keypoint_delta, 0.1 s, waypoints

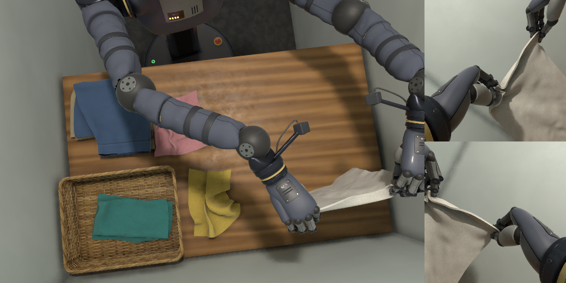R 221 693 -105, 46 71 -53, 35 -69 -63, 0, tips 13 43 124, 22 51 126, 3 51 126, -13 47 122, -27 49 109. L 412 692 -31, 6 79 -61, 19 59 78, 0, tips 15 -46 122, 22 -59 127, 3 -57 126, -13 -49 121, -28 -50 110. Base. Camera 1169, 0 100 10, 100 0 0

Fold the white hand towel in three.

R505505485500500500500500500t508542474i495472485m503487493r500501499l500500500 L506510485498500500498500500t506466478i498529486m501513493r500500500l500500500 B500500500
